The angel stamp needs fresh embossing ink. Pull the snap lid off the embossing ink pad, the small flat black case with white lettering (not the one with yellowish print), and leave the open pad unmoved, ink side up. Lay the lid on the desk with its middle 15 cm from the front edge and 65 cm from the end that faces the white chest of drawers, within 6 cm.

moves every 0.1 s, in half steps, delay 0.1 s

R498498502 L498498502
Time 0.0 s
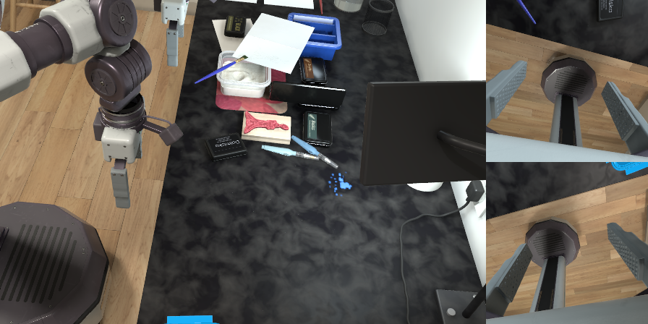C546 R473676401500600500496500400104e433595359 L484680505500600500496500400104e459598557

R504508517501498492500e503498504 L509504493500510500500
R513522542502492482500e507490511 L527514481500524500500e511492465
R521536567503490474500e517488522 L540526471500532500500e513486447
R525546584506488473500e534502535 L549532466500536498500e514482437
R528552593506488473500e549524539 L551536466500536498500e517496436
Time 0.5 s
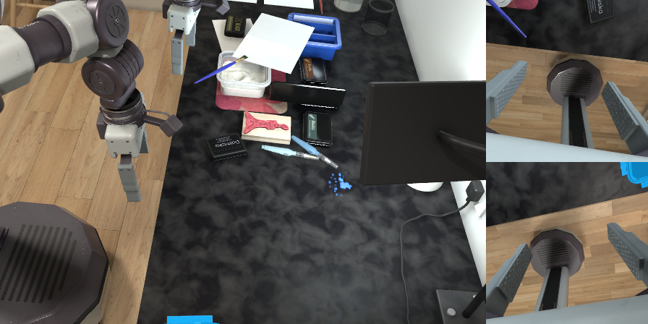C546 R477683413515599502503502400104e436594363 L491685499499600500476500403104e461596548

R528554596506488471500e559540544 L551538468498536498500e520512438
R526552592506490473500 L544540472498534500500
R523546584505490474500 L536540474500532500500
R520542577505490476500e552580537 L531538478500528498500
R522544578505490476500e554638533 L531542478498530498500
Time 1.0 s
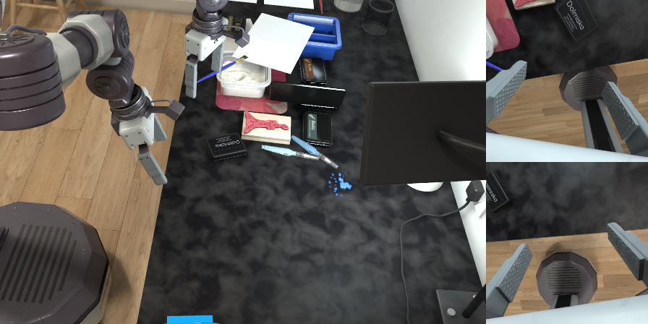C546 R484696434536593508513504401104e450606375 L503695492499600500449500414104e465601534

R524548580505490474500e549654539 L531546478498532498500
R527554584506490473500e541602556 L531554478500534498500
R528556591504488470500e537562570 L531558478500534498500
R528558591504488470500 L529560480500534498500
R528558591506488471500e513596552 L527562481500536498500
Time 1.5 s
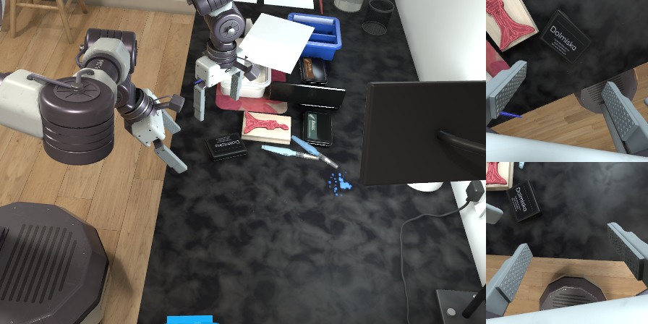C546 R492710456555582516523504403104e461631389 L511709486500600500426500433104e468610522

R529562589506488471500e501610538 L522564483500536500500e508568455
R529564585506488471500e493600525 L520566485500536500500e510576457
R525556570506490471500e487576510 L516558488498534498500e502568466
R518544549504490472500e491540505 L511546493500534498500e500554470
R512526528503492476500e499510506 L505528495500526498500e497538475
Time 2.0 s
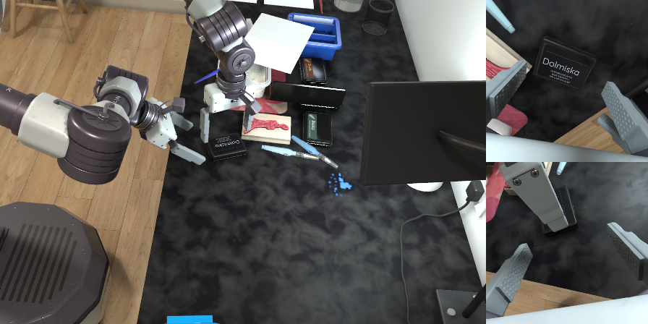C546 R499726475571566525533501406104e460652396 L517725483500600500409500459104e470626513

Re503494504 L500512498500514498500
R502498502 L498502500
hold
hold
hold
L496498501
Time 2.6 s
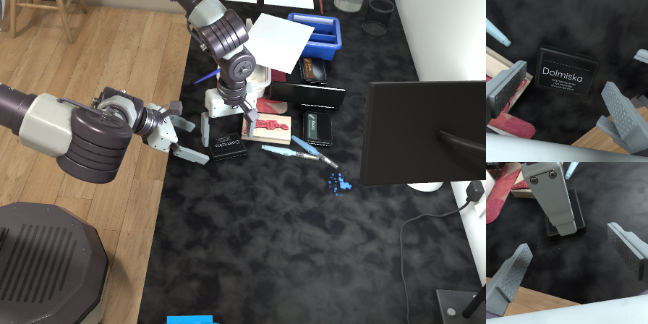C546 R500727477574562527535500406104e460651397 L517727482500600500406500465104e469628512

L494498503
L494496503
hold
hold
hold
R517506508500498500500 L496518501
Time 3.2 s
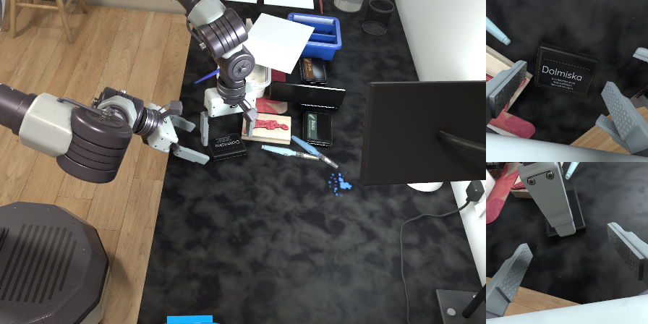C546 R500727477574562527535500406104e460651397 L517726482500600500406500465104e470627513

R536516517500498500478 L498534502500498500500
R548522520 L498544502
R544522520 L498538502
R534516515 L496530501
R523510511 L496518501
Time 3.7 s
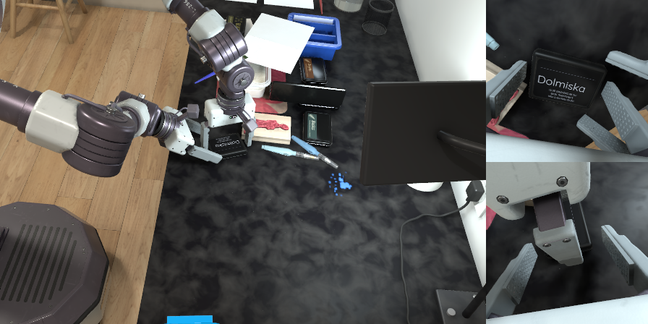C546 R511732481573562528536500407082e461653402 L517736482500600500407500464104e469635510

R512504504 L496508501
Re503494506 L496502501
hold
hold
hold
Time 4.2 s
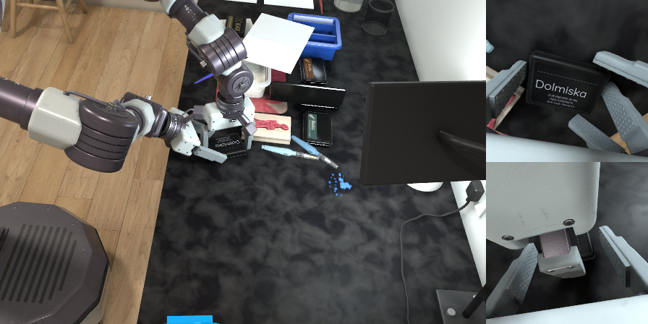C546 R512733481573562528536500407082e462652404 L517737482500600500407500464104e469636510

R498498502500500498460 L496498501500500500484
R498498502500500498460
R498498500500500500460
R498498500500500500460
R498498500500500500460
R498498498500500500490
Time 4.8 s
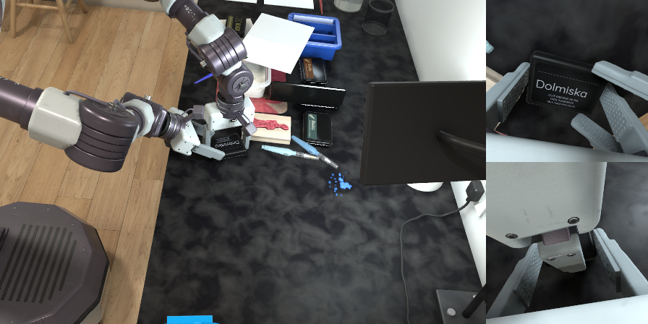C546 R512733482574561528536500407067e462652404 L517737482500600500407500464091e469636510

R498498498500500500490 L496498503500500500495
R498498498500500500490
R498496500
R498492498 L497500504
R500488498498500502500 L498502502
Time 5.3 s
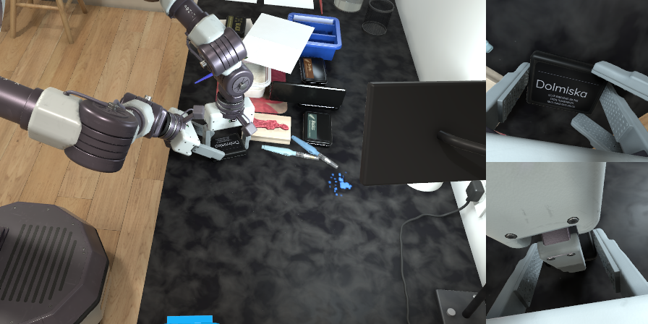C546 R512733482573562529536500407066e462652404 L517737482500600500407500464091e469636510

R500484500497500506500 L497504504
R498482500497502508500 L497506504
R498482500497502506500
R498488500497500504500 L497506504
R498494500 L497502506
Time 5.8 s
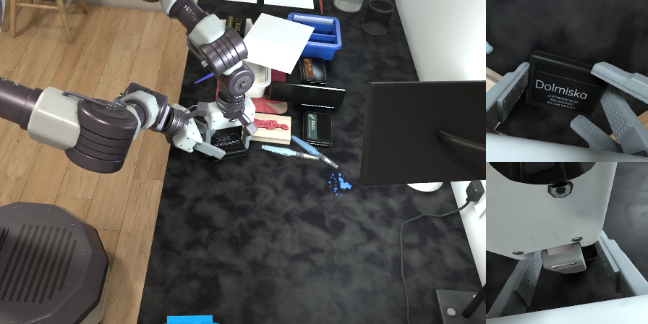C546 R512732481569567527536500407066e462652404 L517737482499600499407499464091e469636509

R496498499
hold
hold
hold
L496498501500500500500
hold
hold
hold
R498498500 L496498501
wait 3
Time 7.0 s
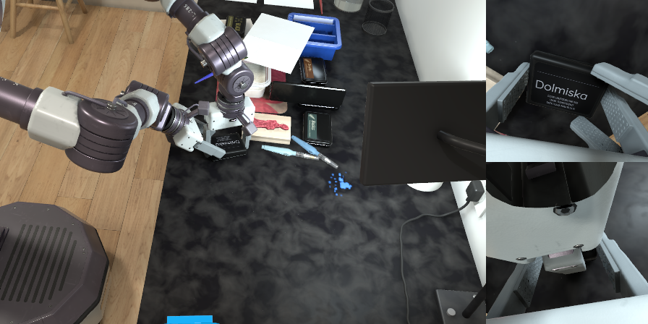C546 R512732481569567527536500407066e462652404 L517737482500600500407500464091e469636510

L496498501500500500514
hold
hold
hold
L496490501
R498492502503500494500 L496466501
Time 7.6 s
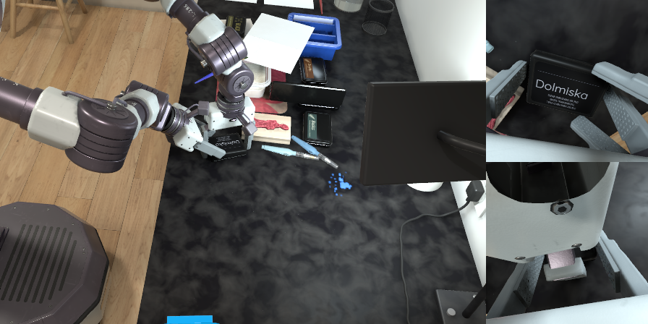C546 R512732481569567527536500407066e462652404 L517737482500600500407500464104e469636510

R496484499504500488500 L497438504498500498500e507470521
R494480497504500488500 L499412504487500494500e507446568
R492478497 L499396506475500491500e504438607
R492480499 L501388506469500488500e496440621
R494484501500500498500 L499392504467500488500e487452611
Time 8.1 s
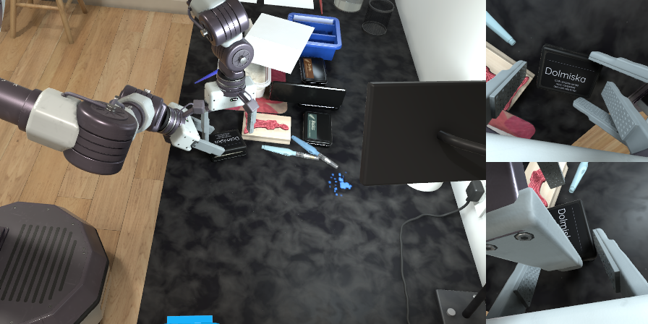C546 R512728481573562528536500407066e462651401 L518718483505599489407501464104e470622531

R496486499 L500406502467500490500e481462600
R496490497 L500426500469500490500e481484580
L500458498481500493500e487498549
R498496500
L498498498
